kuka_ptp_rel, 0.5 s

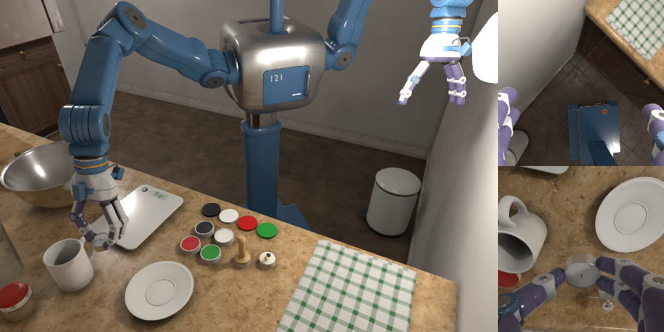R joints 148 45 73 -45 -53 -68, 597 -571 158, 25 -15 -96, 52 85 0, 30, tips 0 -24 146, 12 23 147, -12 23 147. L joints 172 6 100 2 -58 82, 539 228 311, 24 -12 -96, -11 -99 10, 126, tips 0 75 145, 12 -74 147, -12 -74 147. Torso joints 753. Camera 1133 -394 658, -79 21 -58, 28 96 -3

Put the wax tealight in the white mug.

R: PTP_REL {A1 4.71, A2 11.50, A3 -6.92, A4 -7.09, A5 -6.07, A6 -8.53}
R: GRIP(15.4)
